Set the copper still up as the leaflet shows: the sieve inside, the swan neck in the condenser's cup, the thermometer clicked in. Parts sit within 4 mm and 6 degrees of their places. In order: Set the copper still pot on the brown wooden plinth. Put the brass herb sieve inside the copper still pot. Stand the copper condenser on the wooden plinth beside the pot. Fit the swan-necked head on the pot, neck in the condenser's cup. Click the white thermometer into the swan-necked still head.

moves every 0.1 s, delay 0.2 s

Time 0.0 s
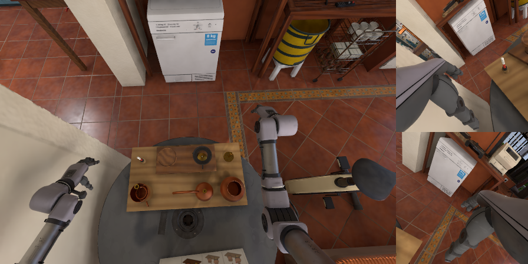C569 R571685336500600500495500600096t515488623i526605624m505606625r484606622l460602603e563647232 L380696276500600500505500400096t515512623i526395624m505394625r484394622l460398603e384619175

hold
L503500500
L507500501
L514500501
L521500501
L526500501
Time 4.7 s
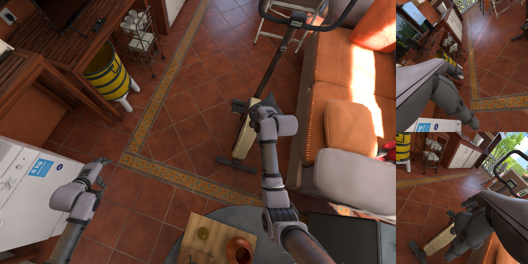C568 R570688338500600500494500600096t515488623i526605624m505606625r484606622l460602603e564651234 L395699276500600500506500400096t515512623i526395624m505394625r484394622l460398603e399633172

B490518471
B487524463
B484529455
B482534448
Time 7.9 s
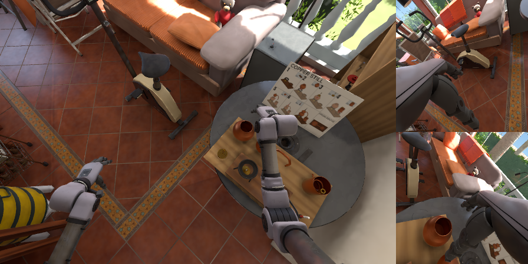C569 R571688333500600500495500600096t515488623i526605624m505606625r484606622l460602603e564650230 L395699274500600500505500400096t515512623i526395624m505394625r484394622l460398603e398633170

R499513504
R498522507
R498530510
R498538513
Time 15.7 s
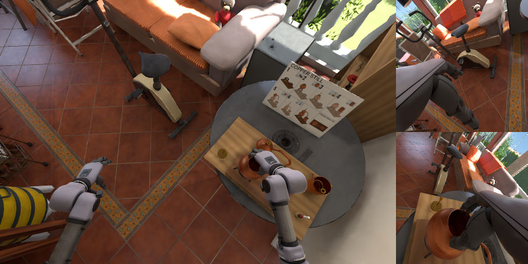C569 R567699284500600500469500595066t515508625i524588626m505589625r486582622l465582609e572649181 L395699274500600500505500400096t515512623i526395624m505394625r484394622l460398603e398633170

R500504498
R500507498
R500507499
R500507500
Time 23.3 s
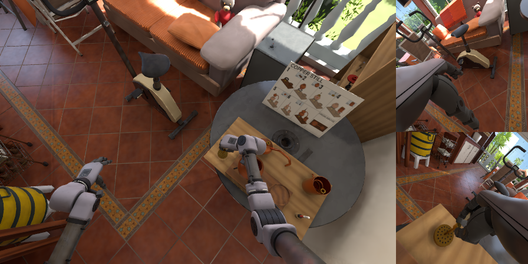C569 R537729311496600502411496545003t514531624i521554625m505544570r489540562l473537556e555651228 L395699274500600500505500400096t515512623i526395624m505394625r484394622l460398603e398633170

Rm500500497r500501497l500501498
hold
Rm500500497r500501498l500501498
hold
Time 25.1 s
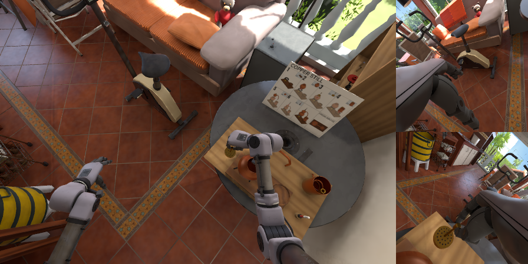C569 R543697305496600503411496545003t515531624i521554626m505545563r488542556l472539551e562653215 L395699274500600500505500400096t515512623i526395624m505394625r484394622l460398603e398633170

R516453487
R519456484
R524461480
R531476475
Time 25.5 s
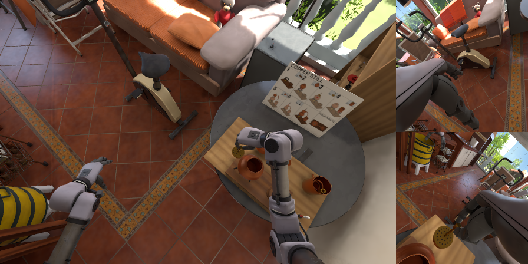C569 R549677299496600503411496545003t515531624i521554626m505545563r488542556l472539551e575652212 L395699274500600500505500400096t515512623i526395624m505394625r484394622l460398603e398633170

R534493472
R531508474
R524516480
R513517489
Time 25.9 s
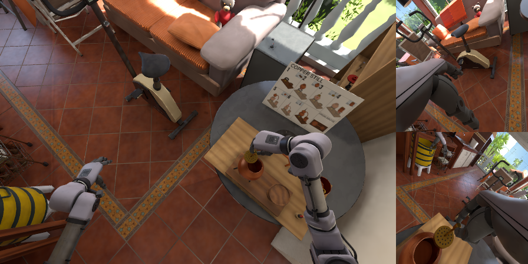C569 R562669289497600502411496545003t515531624i521554626m505545563r488542556l472539551e605639201 L395699274500600500505500400096t515512623i526395624m505394625r484394622l460398603e398633170

R506514495
R501508499
hold
hold
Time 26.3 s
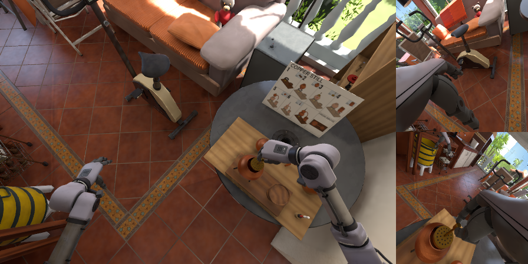C569 R567675285496600502411496545003t515531624i521554626m505545563r488542556l472539551e611634197 L395699274500600500505500400096t515512623i526395624m505394625r484394622l460398603e398633170

hold
R500500500
Rt503511497i499489495r500501500l500501499
R499502500500500501500
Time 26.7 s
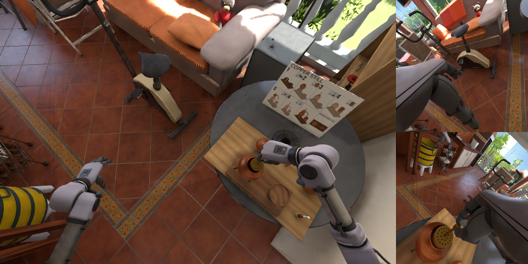C569 R567676285496600502411496545003t515531624i521554626m505545563r488542556l472539551e610635197 L395699274500600500505500400096t515512623i526395624m505394625r484394622l460398603e398633170

R498504500500500502500
R498513500500500503500
R500524500
R500532500
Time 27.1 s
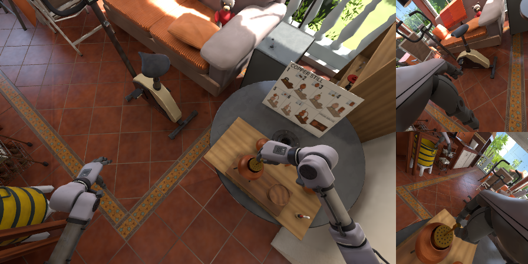C569 R566677285495600502411494545003t515531624i521554625m505545563r488543556l472540550e610635196 L395699274500600500505500400096t515512623i526395624m505394625r484394622l460398603e398633170

R500535501
R500535500
R501535500
R501533500
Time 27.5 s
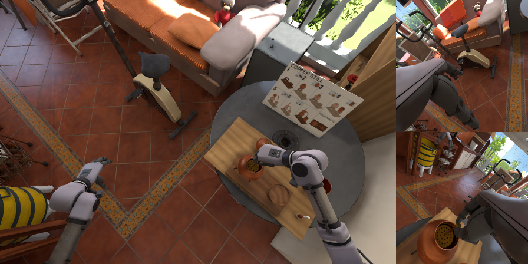C569 R566689285493600502411493545003t515531624i521554625m505545563r488543556l472540550e602641195 L395699274500600500505500400096t515512623i526395624m505394625r484394622l460398603e398633170

R500526500
R500519500
R500513500
R500508500
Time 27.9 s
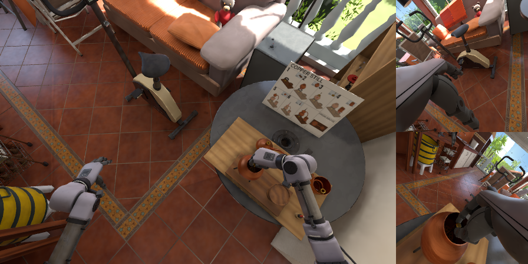C569 R566704285493600502411493545003t515531624i521554625m505545563r488543556l472540550e593645196 L395699274500600500505500400096t515512623i526395624m505394625r484394622l460398603e398633170

hold
hold
hold
Rt502508498i499492497
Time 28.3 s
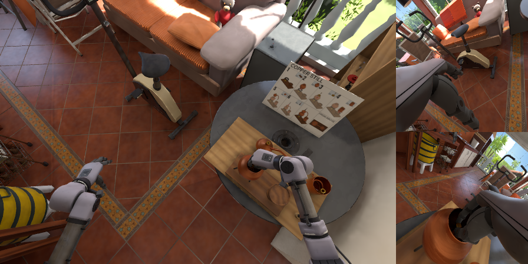C569 R566707285493600502411493545003t515531624i521554625m505545563r488543556l472540550e592646196 L395699274500600500505500400096t515512623i526395624m505394625r484394622l460398603e398633170

R500499500t501503499i500497499
Rt500499500i500501500
hold
Rt500499500i500501500
R500499500
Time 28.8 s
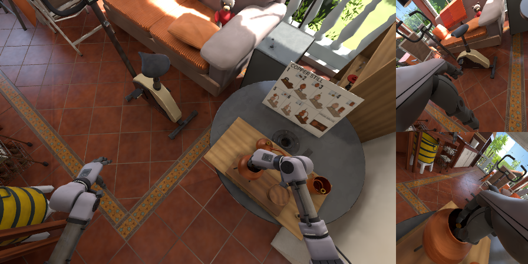C569 R566706285493600502411493545006t515529624i521556626m505545563r488543556l472540550e592646196 L395699274500600500505500400096t515512623i526395624m505394625r484394622l460398603e398633170

R500494500t500498500i500501500
R500487500t500499500
R501476500i500502500m500500502r500499501l500499501
R504469500500501500500t500501500i500505500m500499506r500499505l500499504
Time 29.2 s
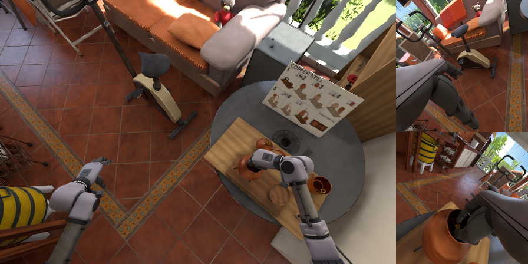C569 R566704285493600502411493545008t515528624i521557626m505545563r488543556l472540550e593645196 L395699274500600500505500400096t515512623i526395624m505394625r484394622l460398603e398633170

R514472502500506500500m500498507r500499505l500499505
R523483503499511500500t500502500m500499507r500499505l500499505
R529494504499516499500t500502500m500500505r500499505l500499504
R532503505499517499500r500498504l500499504
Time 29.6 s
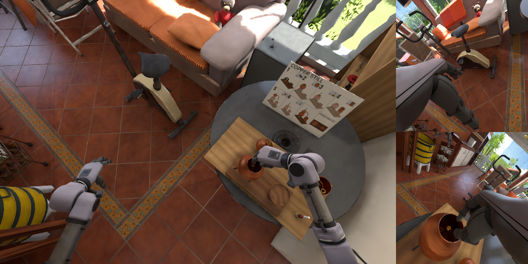C569 R572693285494600502415493552008t515529624i522561626m505543571r488542561l473539555e604639194 L395699274500600500505500400096t515512623i526395624m505394625r484394622l460398603e398633170

R538510505499518499500r500499503
R545513506500517499500m500500501
R548515507500516499500
R549516507500516499500
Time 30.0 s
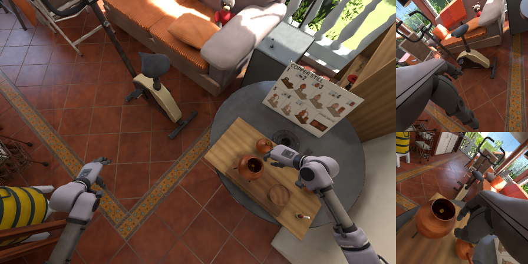C569 R585695287495600502429495570007t515530624i522562626m505543573r489540565l473538559e612633192 L395699274500600500505500400096t515512623i526395624m505394625r484394622l460398603e398633170

R546515507499516499500
R545516506499518498500
R543515507499518498500
R544516506499518498500
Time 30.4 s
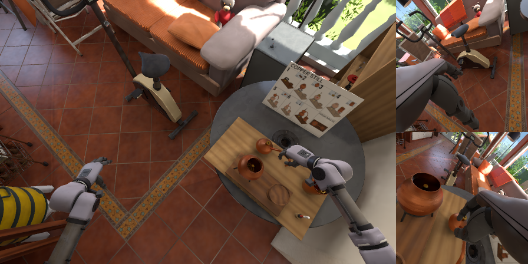C569 R605702290496600501447497585007t515530624i522562626m505543574r489540566l473538559e619626194 L395699274500600500505500400096t515512623i526395624m505394625r484394622l460398603e398633170

R545515507500518498500
R542514506500518498500
R537513505499516499500
R530511505499513499500
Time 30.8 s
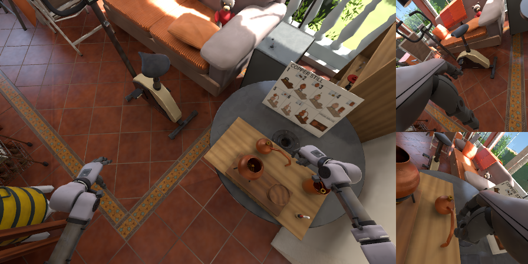C569 R626709293499600501474499597007t515530624i522562626m505543574r489540566l473538559e619627197 L395699274500600500505500400096t515512623i526395624m505394625r484394622l460398603e398633170

R523509504500510499500
R513505502500506499500
R506503500
hold
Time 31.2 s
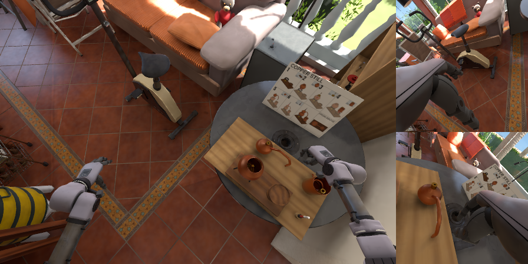C569 R635712294499600500489500599007t515530624i522562626m505543574r489540566l473538559e618629201 L395699274500600500505500400096t515512623i526395624m505394625r484394622l460398603e398633170

R500500500500500499500
R500500500
hold
B501500499
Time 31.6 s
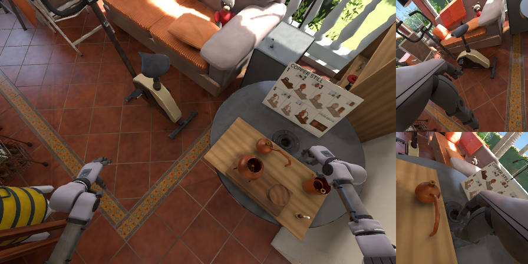C569 R636713294500600500489500599007t515530624i522562626m505543574r489540566l473538559e618629201 L395699274500600500505500400096t515512623i526395624m505394625r484394622l460398603e398633170

B503500490
B508502474
B514503457
B518504443
B520504435
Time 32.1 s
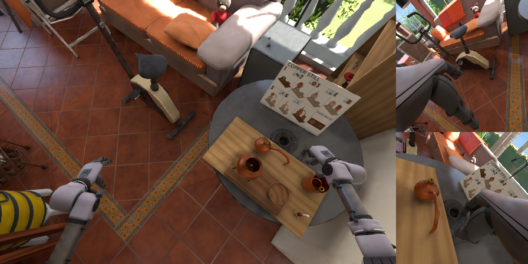C569 R639713291500600500492500600007t515530624i522562626m505543574r489540566l473538559e617629198 L397699278500600500502500400096t515512623i526395624m505394625r484394622l460398603e397633177

B521504433
B519504440
B515504451
B510503466
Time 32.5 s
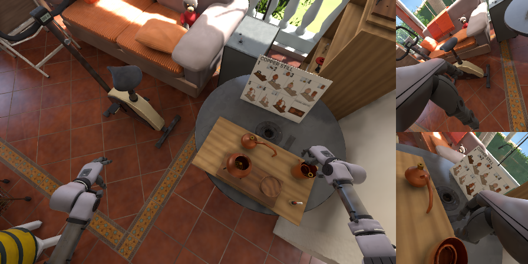C569 R639711295500600500491500600007t515530624i522562626m505543574r489540566l473538559e618627202 L397697280500600500503500400096t515512623i526395624m505394625r484394622l460398603e398631176

B505501485
hold
hold
hold
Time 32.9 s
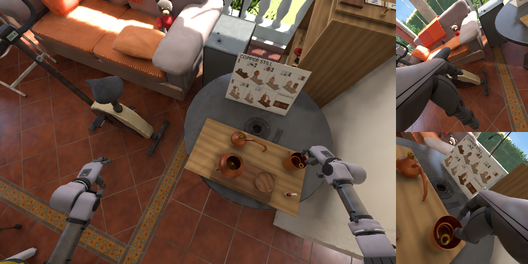C569 R635710293500600500489500599007t515530624i522562626m505543574r489540566l473538559e617627199 L394697271500600500505500400096t515512623i526395624m505394625r484394622l460398603e398630167

hold
hold
Rt500498501i500504501m500501501
Rt499483503i502523501m500505512r500500506l500499501
Rt500460499i505548493m500529534r500509528l501499515
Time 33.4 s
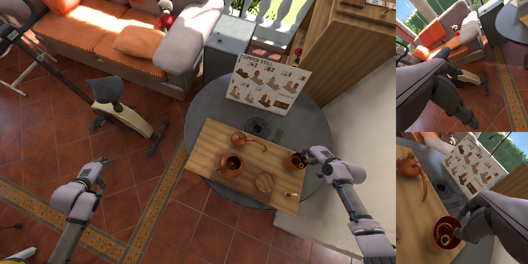C569 R635710292500600500489500599007t515530624i522562626m505543574r489540566l473538559e616627199 L394697271500600500505500400096t515512623i526395624m505394625r484394622l460398603e397630167

Rt501446489i506557482m500567535r497547547l496523541
Rt501453483i505544479m500581515r493585530l487566537
Rt501469483l482585504
Ri501510493r496545488l487562480
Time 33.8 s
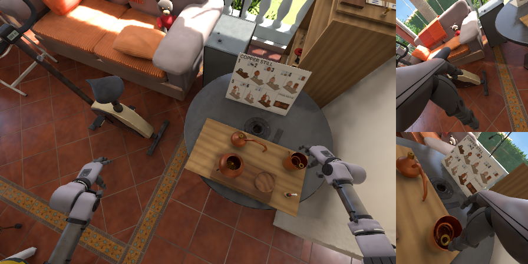C569 R635710292500600500489500599083t515493624i526608620m505573610r488552598l473539580e616627199 L394697271500600500505500400096t515512623i526395624m505394625r484394622l460398603e397630167

Rm500508496r498517490
Rl498506492
hold
hold
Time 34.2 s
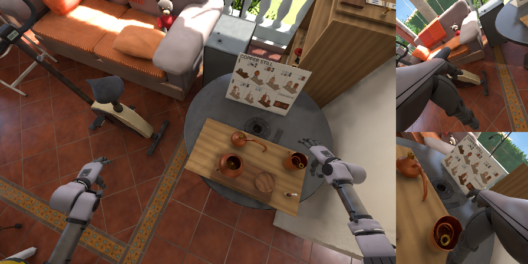C569 R635710292500600500489500599096t516463608i529632605m505631606r481630604l455623584e616627199 L394697271500600500505500400096t515512623i526395624m505394625r484394622l460398603e397630167

R500505500t499500499i499495504m500497503r500497503l501497504
R500511500t499504502i499492507m500493506r501494506l501495506
R500520500t500507506i499489509m500490509r501491509l502492508
R500526500t500509509i499489509m500489509r501490509l502491508
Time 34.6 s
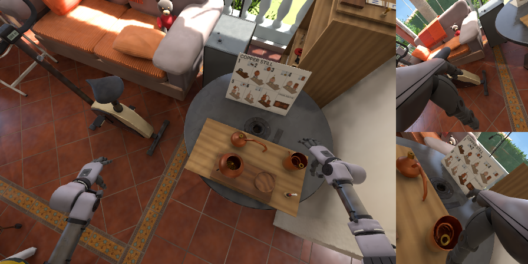C569 R635712292500600500489500599096t515463607i529630607m505631607r481631603l456621587e615628200 L394697271500600500505500400096t515512623i526395624m505394625r484394622l460398603e397630167

R500528500t500511507i499489508m500489508r501489508l502491508
R500526500t500510505i499489507m500489507r501489507l502491507
R500519500t500510504i499489507m500490507r501489507l502490507
R500513500t500507503i499489506m500489506r501489506l502491506
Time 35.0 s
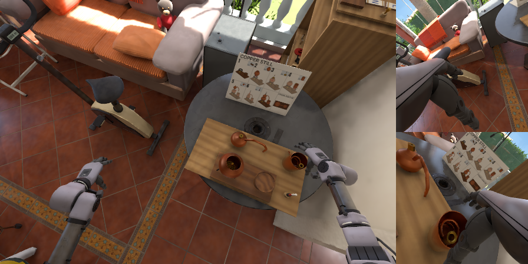C569 R635722292500600500489500599096t515475617i527616618m505618618r483618614l458611597e609633206 L394697271500600500505500400096t515512623i526395624m505394625r484394622l460398603e397630167

R499507500i499489504m500489503r501489504l502492505
Rt500503501i499489502m500489501r501489502l502493504
Rt500505502i499494500m500490500r501490501l502493503
Rt500507503i500496499r500495500l501497501
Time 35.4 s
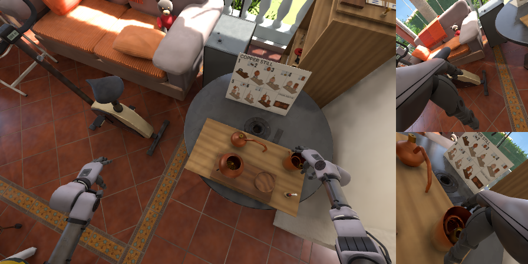C569 R635727292500600500489500599096t515483621i526604625m505605625r484606621l461600604e607635208 L394697271500600500505500400096t515512623i526395624m505394625r484394622l460398603e397630167

Rt500509503i500496500m500495501r500496500l500498501
Rt500509502m500500501r500497500l500499501
Rt500507501i500498501
Rt500508502i500494501m500497500r500496500l501498501
